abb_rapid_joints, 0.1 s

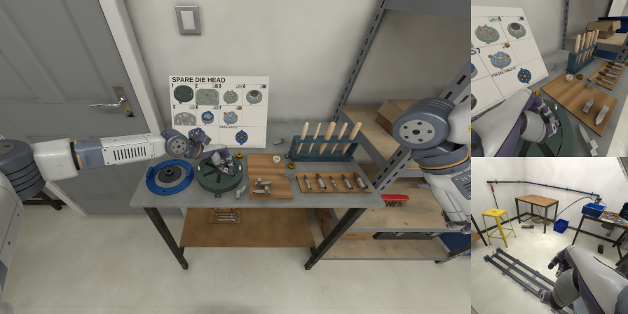R joints -19 132 10 124 -66 105 37, 311 -450 1054, 7 -49 -87, -98 -19 2, 27, tips 15 17 124, 15 76 125, 6 44 74, -10 40 66, -21 39 60. L joints 86 38 -103 93 99 -27 31, 579 22 902, -25 -50 -83, -89 45 0, 1, tips 15 -35 124, 16 -57 126, 7 -45 63, -10 -43 56, -22 -42 51. Torso joints 664. Base. Head 0 43. Camera 133 0 1380, 73 0 -68, 0 -100 0
T_ROB_R: MoveAbsJ [-19.4,132.3,9.7,124.4,-66.4,104.9,37.2], vmax, fine, tool0;
T_ROB_R: g_MoveTo 27.5;
T_ROB_R: Set_thumb [14.8,17.3,124.0];
T_ROB_R: Set_index [14.8,76.1,124.9];
T_ROB_R: Set_middle [6.3,43.6,74.3];
T_ROB_R: Set_ring [-10.1,40.3,66.3];
T_ROB_R: Set_little [-21.0,39.1,59.8];
T_ROB_L: MoveAbsJ [86.3,38.1,-103.1,92.5,99.3,-27.3,31.3], vmax, fine, tool0;
T_ROB_L: g_MoveTo 0.7;
T_ROB_L: Set_thumb [15.5,-35.2,124.2];
T_ROB_L: Set_index [15.9,-56.8,125.6];
T_ROB_L: Set_middle [6.8,-45.0,62.8];
T_ROB_L: Set_ring [-10.2,-42.6,56.1];
T_ROB_L: Set_little [-21.9,-41.8,50.7];
Set_torso [663.6];
Set_base [0.0,0.0,0.0];
Set_head [-0.1,43.1];

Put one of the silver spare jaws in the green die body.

T_ROB_R: MoveAbsJ [-19.4,132.3,9.7,124.4,-66.3,104.9,37.2], vmax, fine, tool0;
T_ROB_R: g_MoveTo 27.6;
T_ROB_R: Set_thumb [14.8,17.0,124.1];
T_ROB_R: Set_index [14.8,76.2,125.0];
T_ROB_R: Set_middle [6.2,43.6,74.4];
T_ROB_R: Set_little [-20.6,39.2,59.9];
T_ROB_L: MoveAbsJ [88.9,36.8,-106.5,94.1,92.3,-26.6,38.2], vmax, fine, tool0;
T_ROB_L: g_MoveTo 0.0;
T_ROB_L: Set_thumb [18.8,-50.3,119.2];
T_ROB_L: Set_index [18.2,-43.0,120.5];
T_ROB_L: Set_middle [6.8,-45.0,62.7];
T_ROB_L: Set_ring [-10.5,-42.1,56.0];
T_ROB_L: Set_little [-21.4,-41.4,51.1];
Set_head [-0.2,43.0];
